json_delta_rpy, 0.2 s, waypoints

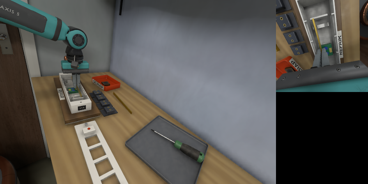R 576 196 75, 0 0 -100, -98 -20 0, 3. Camera 584 -435 389, 43 78 -45, 90 -39 19

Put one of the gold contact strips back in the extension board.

{"arm": {"position": {"x": -0.1, "y": 0.4, "z": -7.2}, "grip": 0.00}}
